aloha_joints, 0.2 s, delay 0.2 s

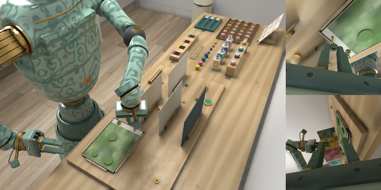R joints -51 19 24 125 141 -38 -8, 281 -319 83, 89 42 -17, -15 -8 -99, 40. L joints 83 -18 -87 49 120 -123 53, 459 -97 107, -13 19 -97, -84 -54 1, 17. Torso joints 325. Base. Camera 820 -576 813, -39 61 -69, 86 52 -3
[1.449, -0.315, -1.516, 0.848, 2.095, -2.153, 0.919, 0.15, -0.888, 0.333, 0.418, 2.173, 2.462, -0.672, -0.138, 0.37, 0.325, 0.000, 0.000, 0.000]

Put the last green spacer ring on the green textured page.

[1.400, -0.317, -1.521, 0.834, 2.008, -2.103, 0.829, 0.12, -0.887, 0.333, 0.418, 2.172, 2.464, -0.674, -0.138, 0.37, 0.326, 0.000, 0.000, 0.000]
